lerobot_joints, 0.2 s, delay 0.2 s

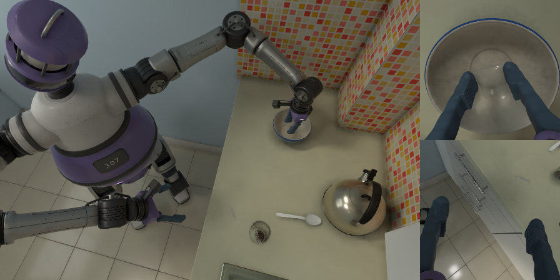R joints 121 8 -123 102 -38 19 -30, 425 121 142, 3 67 -74, 100 -4 0, 100. L joints -3 99 -13 80 -75 79 -130, 367 656 60, -3 -6 -100, -89 46 0, 36. Torso joints 255. Camera 703 144 952, -44 21 -87, 51 86 -6
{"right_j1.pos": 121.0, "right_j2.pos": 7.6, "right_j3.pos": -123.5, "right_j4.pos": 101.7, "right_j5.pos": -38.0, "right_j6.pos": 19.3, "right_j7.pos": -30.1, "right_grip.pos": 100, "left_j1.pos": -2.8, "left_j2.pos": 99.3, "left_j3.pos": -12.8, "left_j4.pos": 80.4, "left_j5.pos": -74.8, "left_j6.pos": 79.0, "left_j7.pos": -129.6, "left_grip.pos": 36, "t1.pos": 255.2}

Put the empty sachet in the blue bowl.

{"right_j1.pos": 121.0, "right_j2.pos": 7.7, "right_j3.pos": -123.5, "right_j4.pos": 101.7, "right_j5.pos": -38.0, "right_j6.pos": 19.3, "right_j7.pos": -30.2, "right_grip.pos": 100, "left_j1.pos": -5.4, "left_j2.pos": 96.3, "left_j3.pos": -10.6, "left_j4.pos": 80.0, "left_j5.pos": -77.6, "left_j6.pos": 77.8, "left_j7.pos": -129.3, "left_grip.pos": 32, "t1.pos": 255.5}
